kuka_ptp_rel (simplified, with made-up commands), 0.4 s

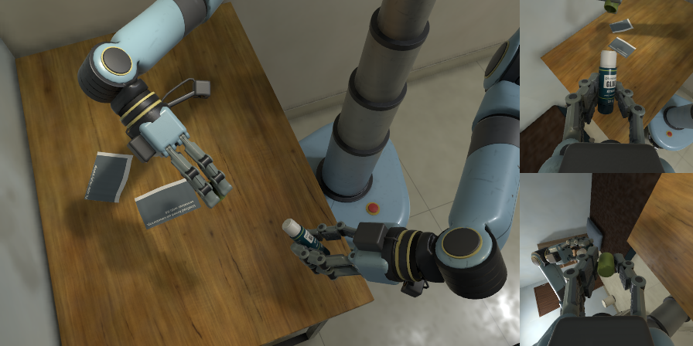R joints 20 13 83 68 -83 20, 540 -151 1052, 27 81 -52, -17 -50 -85, 23. L joints 30 -6 68 47 -89 -87, 546 3 1023, 6 -80 -60, -100 0 -9, 19. Torso joints 630. Camera 768 28 1670, -42 -19 -89, -41 91 0

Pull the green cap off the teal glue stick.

R: PTP_REL {A1 -10.29, A2 10.14, A3 1.47, A4 10.38, A5 16.56, A6 2.61}
R: GRIP(0.4)
L: PTP_REL {A1 -0.19, A2 0.09, A3 0.19, A4 0.17, A5 0.17, A6 37.58}
L: GRIP(0.3)
